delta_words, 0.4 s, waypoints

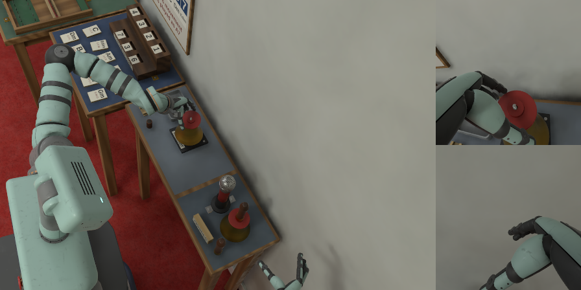R 283 1044 307, -15 31 94, 98 -6 17, 81, tips 13 -10 103, 18 89 104, 3 90 105. L 54 1276 862, 42 89 -20, -41 -1 -91, 54, tips 13 5 105, 12 -86 105, 5 -38 53. Base. Camera 1416, 11 85 51, 99 -12 0

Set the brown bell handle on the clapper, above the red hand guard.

R near 1 L right 8 up 38 near 151 tipaway 2 cw 5 tipleft 4 open 7t500505499i501496499m500501509
